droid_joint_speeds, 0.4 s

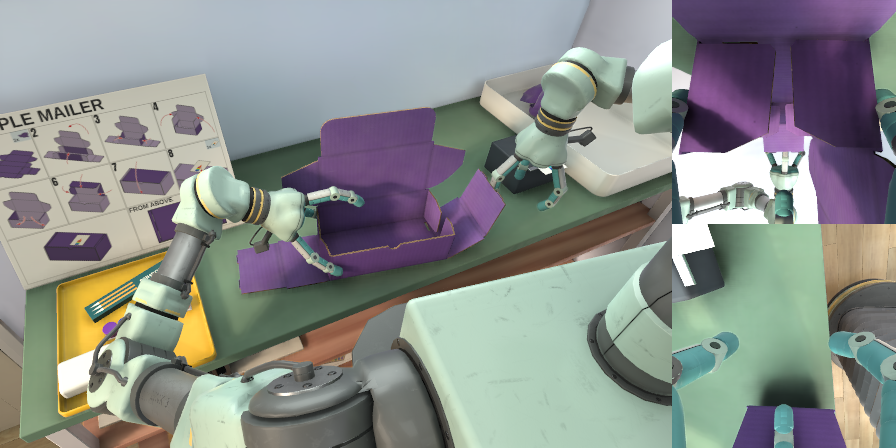R joints 97 56 -98 110 -118 100 55, 470 -284 91, 3 4 -100, -85 52 -1, 84, tips 0 -50 146, 43 25 147, -44 25 147. L joints 39 37 -32 102 -107 90 43, 473 85 83, -2 -86 -50, 87 23 -43, 136, tips 0 81 146, 71 -42 145, -55 -32 147. Torso joints 316. Base. Camera -54 230 665, 67 -18 -73, -26 -97 0

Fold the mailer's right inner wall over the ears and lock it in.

[-0.25, 0.14, 0.26, -0.10, 0.55, -0.62, -0.09, 0.40, 0.000, 0.000, 0.000, 0.000, 0.000, 0.000, 0.000, 0.000, 0.000, 0.01, 0.00, 0.00, 0.00, 0.00, 0.01, 0.01, 0.15, 0.000, 0.000, 0.000, 0.000, 0.000, 0.000, 0.000, 0.000, 0.000, -0.005, 0.000, 0.000, 0.000]
